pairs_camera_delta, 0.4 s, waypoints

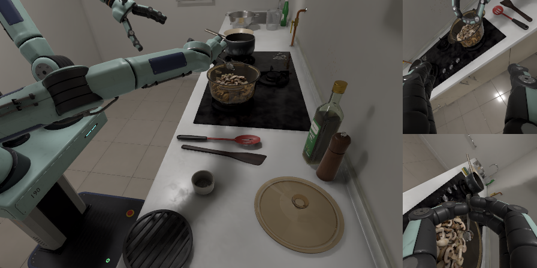R 56 -344 935, 26 -38 89, 62 -64 -45, 0, tips 0 -13 159, 15 9 160, -15 9 160. L -226 -453 987, 77 57 29, -50 82 -29, 152, tips 0 92 177, 15 -91 178, -15 -91 178. Camera 581, -6 -76 -64

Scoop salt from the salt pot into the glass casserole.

R: position x=-27 y=+49 z=-68 rotation rx=-7.4 ry=-6.0 rz=+5.3 thumb thumb_x=+0 thumb_y=+4 thumb_z=-3 index index_x=+0 index_y=-2 index_z=-1 middle middle_x=+0 middle_y=-1 middle_z=-1 | L: position x=+0 y=+0 z=+0
